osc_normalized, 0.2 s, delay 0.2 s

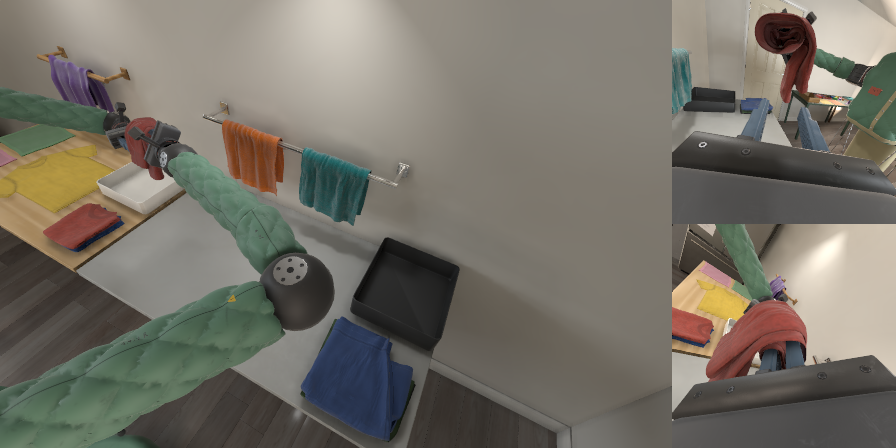R 792 102 526, 34 94 -9, 58 -14 80, 6. L 822 228 426, -34 -94 9, -94 34 0, 41. Base. Camera 288 -693 1011, 66 26 -70, 45 -89 9

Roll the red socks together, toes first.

[-0.002, 0.001, -0.003, 0.143, 0.406, -0.031, 0.93, 0.000, 0.000, 0.000, 0.000, 0.000, 0.000, 0.25, 0.000, 0.000, 0.000]
